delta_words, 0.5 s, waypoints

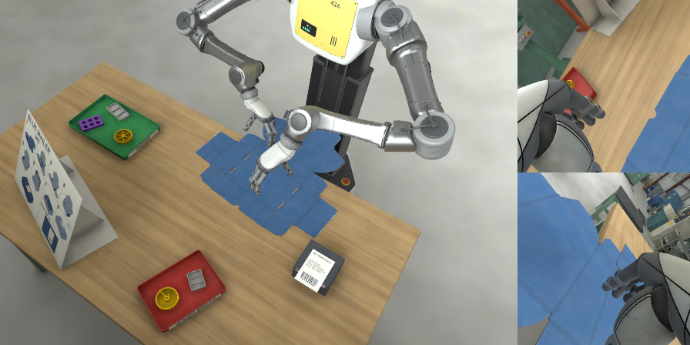R 51 1187 1044, -12 96 -27, 79 -7 -61, 104, tips 9 -10 133, 25 112 135, 6 113 135, -11 113 131. L 83 1071 762, 13 99 -7, 89 -9 45, 104, tips 9 10 133, 25 -112 135, 6 -113 135, -11 -113 131. Base. Camera 2052, 3 81 59, 100 -4 0

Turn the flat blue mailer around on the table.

R left 39 down 10 away 2 tipaway 11 cw 5 tipleft 4t500500500i500500500m500500500r500500500 L right 30 down 107 near 28 tipnear 1 cw 9 tipright 3 B500500500
